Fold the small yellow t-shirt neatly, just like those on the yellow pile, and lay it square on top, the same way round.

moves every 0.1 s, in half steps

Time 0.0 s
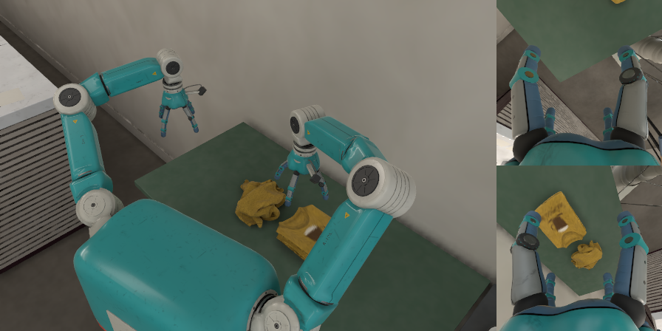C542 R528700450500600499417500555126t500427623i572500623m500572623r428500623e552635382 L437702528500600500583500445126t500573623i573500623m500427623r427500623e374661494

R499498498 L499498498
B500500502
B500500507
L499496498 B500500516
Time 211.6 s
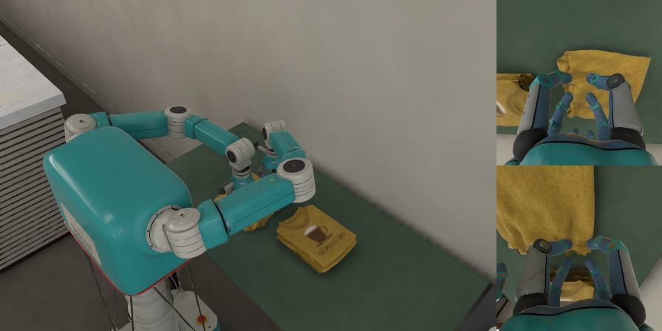C542 R515759519500600500600500494032t500477623i523500623m500523623r477500623e525692448 L489760493504600496400504506033t500523623i523500623m500477623r476500623e434712543

B500500532
R496496502 B500501547
L498498501 B500503557
L499498503 B500504564
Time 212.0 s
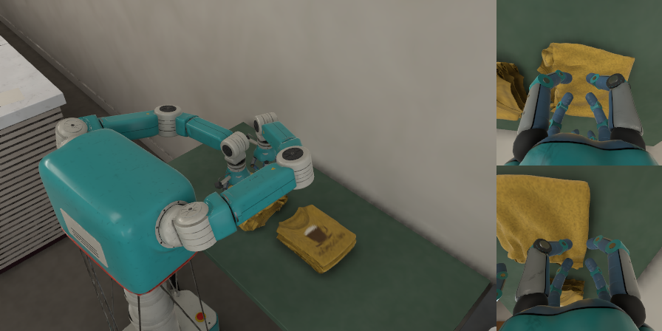C542 R507759532500600500600500506032t500477623i523500623m500523623r477500623e525692463 L485760503504600497400504494033t500523623i523500623m500477623r476500623e424712546

B500506566
R497498499 B500509562
B500511555
L500498500 B500514546
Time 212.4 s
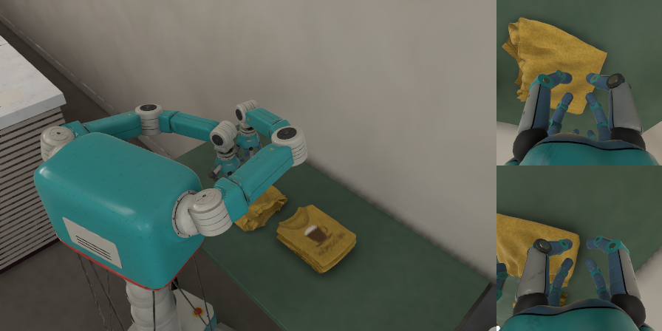C542 R492759549500600500597500525032t500477623i523500623m500523623r477500623e523692485 L476760517505600498403504475033t500523623i523500623m500477623r476500623e408712548

B501516535
L499498498 B502517520
R501496497
hold
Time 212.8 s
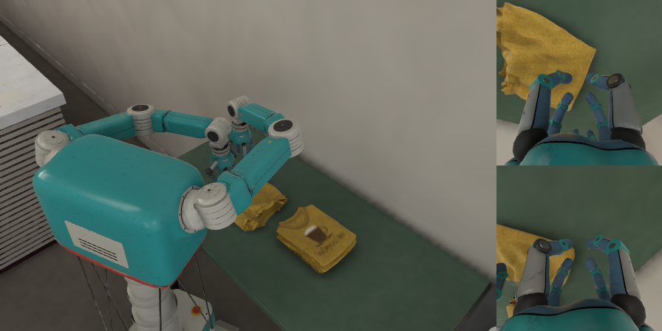C542 R487760555500600500595500531032t500477623i523500623m500523623r477500623e522692492 L472760521505600498405504469033t500523623i523500623m500477623r476500623e402712547

L500496496
hold
hold
hold
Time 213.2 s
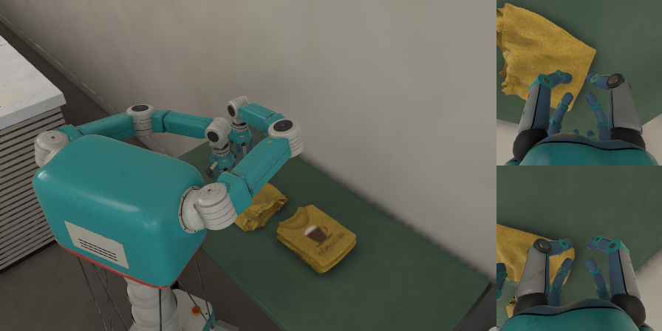C542 R487759555500600500595500531032t500477623i523500623m500523623r477500623e522692492 L472760521505600498405504469033t500523623i523500623m500477623r476500623e402712547

Ri505500502m500499500r494500502 Lt500499500i506500502m500501500r495500502 B500500500
R499498498501504497500t500502500i566500490m500496499r434500491 L497498499501504497500i566500490r434500490
R497496495502508495500t500506498i567500489m500491497r433500489 L494496497502506495500r435500490
R502498495501510493500t500500501i558500482m500501500r443500481 L495498498502510495500
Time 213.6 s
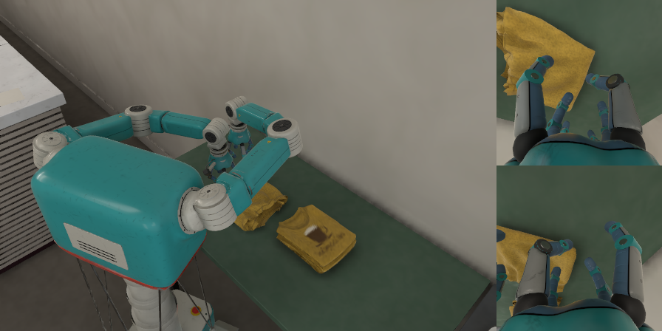C542 R486759554502600501596498529027t500479622i570500624m500519622r429500624e521691492 L471759520507600499405506470031t500522623i569500624m500478623r430500624e400712547

R503500494501512493500t500498501m500503501 L496500502502512495500i521500489
R503496492501514493500t500497501 L493498499501514493500i511500493r489500492
R503496492500514491500r495500496 L490498498503516492500r491500493
R501500493501516488500i502500498 L489500501503516492500i505500496
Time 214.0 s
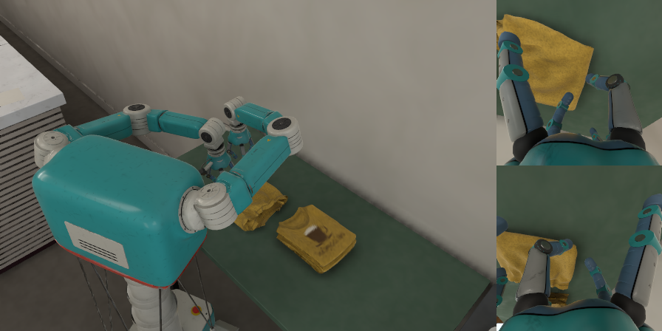C542 R487760553508600500598492519031t500478623i595500609m500522623r404500609e521690493 L470760521512599499402511481031t500522623i593500612m500478623r408500612e398713550

R499502494501518488500i501500499 L489502501502516490500i504500497
R499502494501518488500 L489502501503518489500
R498502492502518487500 L489502501503518489500
R498502492502520487500 L489504501503520489500
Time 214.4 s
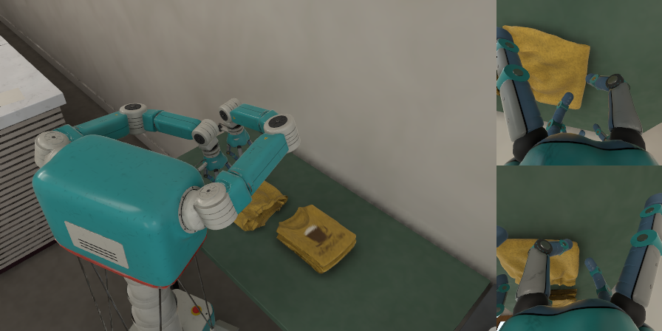C542 R488761552516599500598484507031t500478623i596500609m500522623r403500608e519689494 L469761522518598499402518493031t500522623i597500608m500478623r404500609e394715554

R499504494501522486500 L489504501503520489500
R501504493501522486500 L489504501502520487500
R501504493500522487500 L489506501501522488500
R501506493498520488500 L490506498500522487500
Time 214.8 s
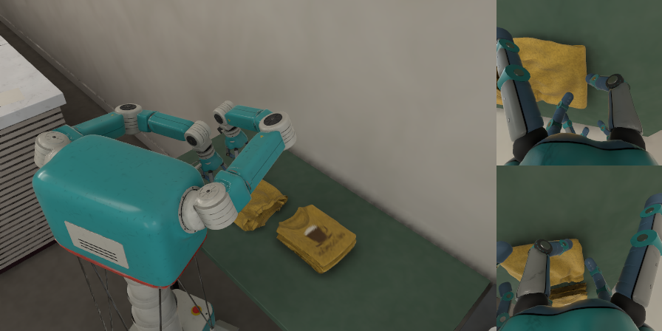C542 R488762550527596496596473489031t500478623i596500609m500522623r403500608e515689497 L466763522527596496404527511031t500522623i597500608m500478623r404500609e388717557

R501508493498520488500 L491506500498520488500
R501508493497520486500 L491508500496520488500
R501510493495520487500 L493510499495520487500
R499512494496518488500 L492510502497518486500
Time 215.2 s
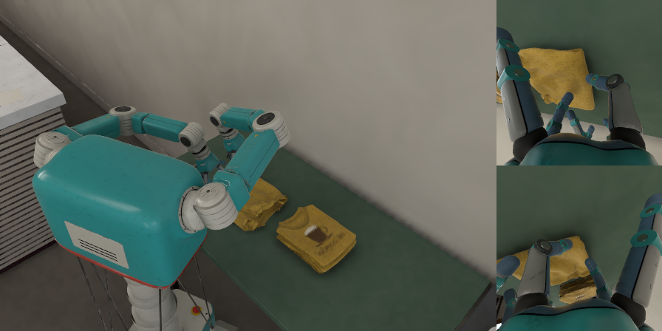C542 R489765549536593489590463475031t500478623i596500609m500522623r403500608e510690500 L465765522535593489410537524031t500522623i597500608m500478623r404500609e381721559

R501512493496518488500 L493510499496518488500
R501510493497516490500 L493512499497516490500
R499510494497514490500 L495510498497514490500
R500508496497514490500 L496510500497514490500
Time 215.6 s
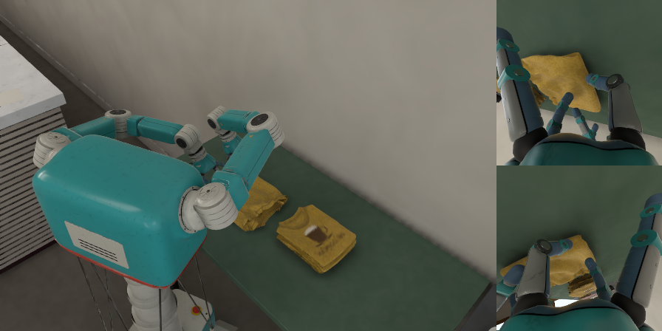C542 R489767548540590483583456467031t500478623i596500609m500522623r403500608e506693502 L464767522541590483417544533031t500522623i597500608m500478623r404500609e376725561

R500508496498512492500 L496508500498512492500
R500506496499510494500 L496506500499510494500
R500504496499508494500 L496506497500508496500
R499502498 L497502499498504496500
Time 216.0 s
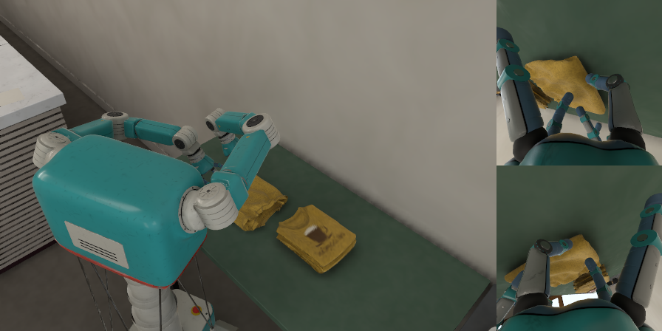C542 R489769547544587477577450460031t500478623i596500609m500522623r403500608e503695504 L463770522544587478423549540031t500522623i597500608m500478623r404500609e373728561

R500500500500502500500
L499498498500500500500
R499496498
hold
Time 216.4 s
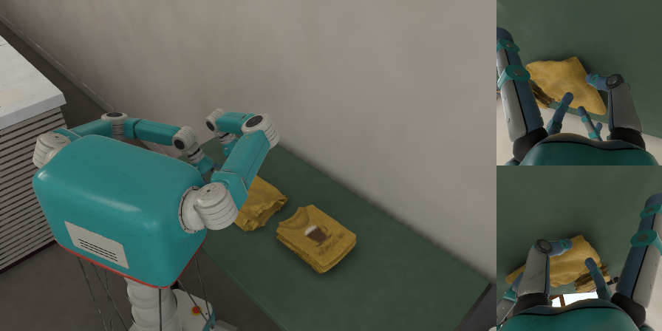C542 R490770547544587477577450459031t500478623i596500609m500522623r403500608e503695504 L463770522544587477423550540031t500522623i597500608m500478623r404500609e372728561

R498500496 L499500498
R497504495 L499504498
R499508494 L500508496
R498510492 L499510494
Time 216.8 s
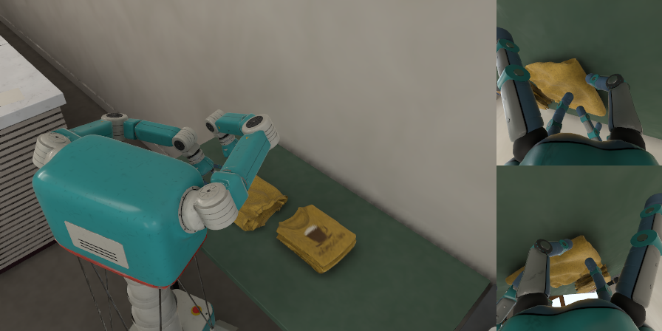C542 R489771547544587477577450459031t500478623i596500609m500522623r403500608e504696504 L463771522544587477423550540031t500522623i597500608m500478623r404500609e372729561

R499514489 L499514494
R499516489 L499516494
R502516490 L501516493
R502516490 L503516492
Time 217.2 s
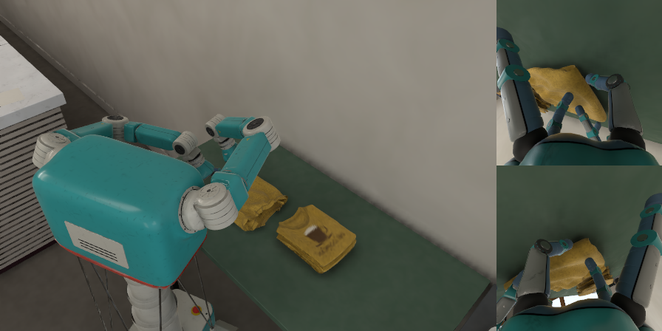C542 R489775545544587477577450459031t500478623i596500609m500522623r403500608e504698504 L463775521544587477423550540031t500522623i597500608m500478623r404500609e372731560

R504514491 L503514494
R504512491 L503512494
R503508494 L503508494
R503504496 L502504495
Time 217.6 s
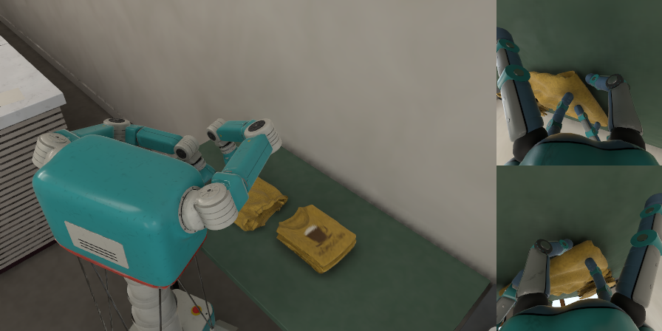C542 R490778543544587477577450460031t500478623i596500609m500522623r403500608e505699503 L464778519544587477423550540031t500522623i597500608m500478623r404500609e373733559

hold
R501498497
hold
hold
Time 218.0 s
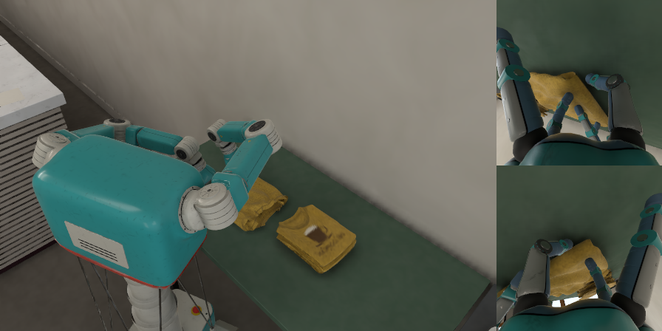C542 R491779543544587477577450459031t500478623i596500609m500522623r403500608e506700503 L464779519544587477423550540031t500522623i597500608m500478623r404500609e373733558

Rt500504500m500496500 L502498499t500495500m500504500
R501498497t500505500m500495500 Lt500494500
Rt500505500m500495500 L501498497t500494500m500505500
R501500497t500505500m500495500 L501500497t500494500m500505500
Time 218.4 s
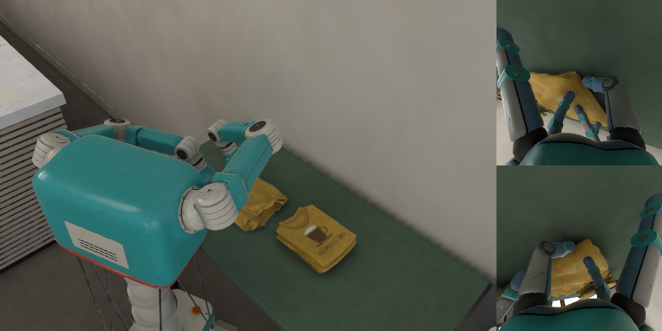C542 R491779543544587477577450459022t500483623i596500609m500518623r403500608e506700503 L464779519544587477423550540021t500516623i597500608m500482623r404500609e374733558

R501500497t500505500m500495500 L503500496t500494500m500505500
R503500496t500505500m500495500 L503500496t500494500m500505500
Rt500505500m500494500 Lt500494500m500505500
R501500497t500505500m500494500 L501500497t500494500m500505500
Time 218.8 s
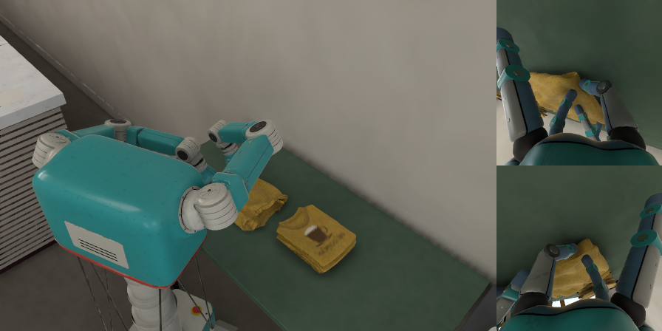C542 R491779542544587477577450459011t500489623i596500609m500513624r403500608e506700503 L465779519544587477423550540009t500509624i597500608m500487624r404500609e374734558

R501500497t500505500m500494500 L501500497t500494500m500506500
R504500498t500506500m500493499 L503500496t500494499m500506499
Rt500506500m500492499 L503500496t500494499m500507499
R501500497t500507499m500491499 L501500497t500494499m500508499
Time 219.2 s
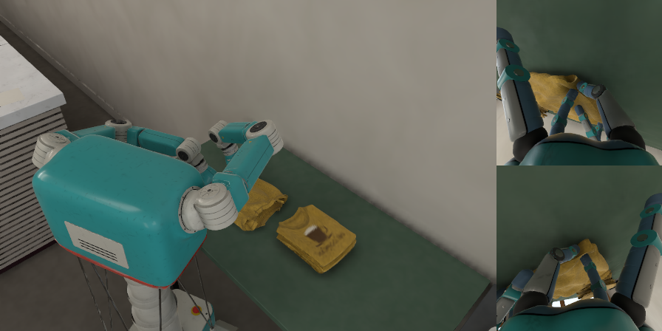C542 R492780542544587477577450459005t500492625i596500609m500510626r403500608e506700502 L465780519544587477423550540002t500504624i597500608m500488625r404500609e375734557

R503502496m500496498 L501500497m500509498
Rt500514492i498500501m500480488r502500501 L501500497t500491495m500514493
Rt500524484i495500504m500466475r504500503 L501500497t500481487i497500502m500528481r504500503
Rt500529477i495500504m500459464r505500504 Lt500472479i495500505m500538468r505500504
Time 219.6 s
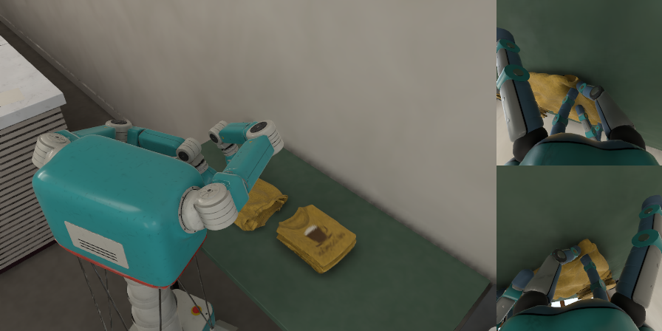C542 R492780542544587477577450459002t500494625i593500611m500510625r406500610e507700502 L466780518544587477423550540000t500503625i595500610m500490626r406500610e375734557

Ri495500504r505500504 Lt500471477i495500504m500540465r505500504
Ri495500504m500460465r505500504 Li495500504r505500504
Ri494500504r505500504 Li495500504r505500504
Ri494500504r506500504 Li495500504r506500504
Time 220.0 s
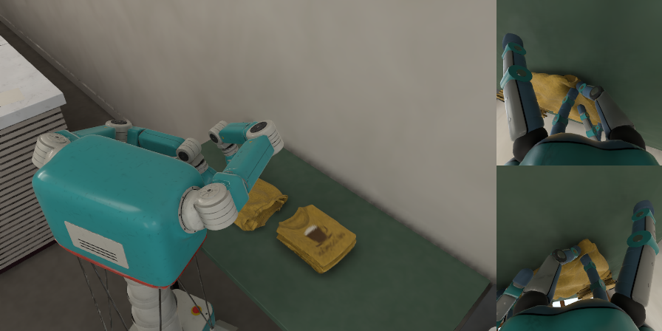C542 R492780542544587477577450459002t500494625i587500616m500509625r411500615e507700502 L466780518544586477423550540000t500503625i589500614m500490625r412500615e375734557

Ri494500504r506500504 Li494500504r506500504
Ri494500503r506500504 Li494500504r506500504
Ri494500503r506500503 Li496500502r506500503
Ri494500503r506500503 Li496500502r505500503
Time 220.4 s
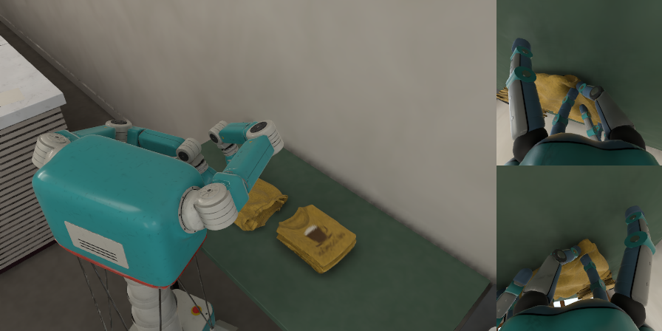C542 R492780542544587477577450459002t500494625i580500619m500509625r418500619e507700502 L466780518544586477423550540000t500503625i583500619m500490625r419500619e375734557

Ri495500502r505500503 Li497500502r504500502
R501494497i496500502r505500503 L499494498i496500502r504500502
R501488497 L499488498
R499482498r502500501 L502482499501500502500i498500501
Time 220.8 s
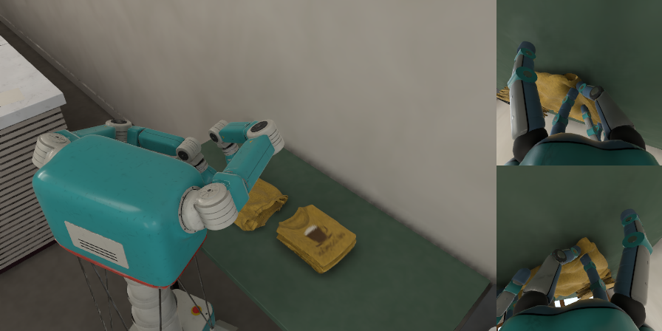C542 R492779542544587477577450460002t500494625i576500622m500509625r423500622e507699502 L466779518544587477423550540000t500503625i578500621m500490625r423500621e375734557

R499476498501500502500 L502476499i498500501r502500501
R499470498 L499470498501500502500
R499466498501500502500 L499466498
R499464498502500504500r501500500 L501464497502500504500
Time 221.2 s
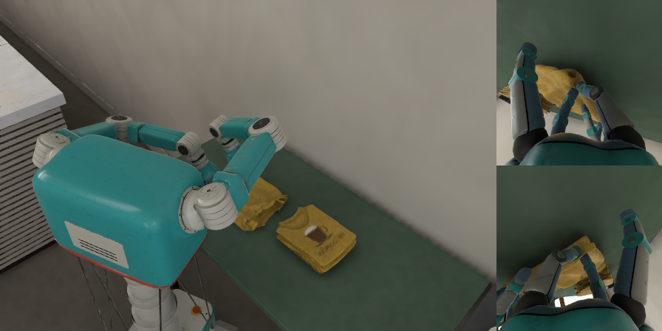C542 R492773542543588477577452459001t500494625i575500622m500509625r423500622e509696501 L466773518543587477422548540000t500503625i577500621m500490625r424500622e376730558

R502462499504500507500 L501464497504500507500
R501462497504500507500 L502464495504500507500i499500500
R501466497503500505500 L501466497504500507500
R501470497503500505500 L499468498503502505500i499500500
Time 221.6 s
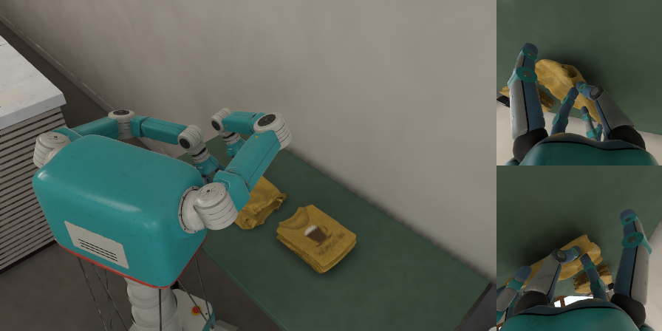C542 R492766542539590479579456458001t500494625i575500622m500509625r424500622e512691499 L466767518539590480420544542000t500503624i576500622m500490625r424500622e380725559

R501472497503500505500 L501472497503500505500i499500500
R500478496502500504500 L502478495502500504500
R501484497 L501484497501500502500
R499490498501500502500
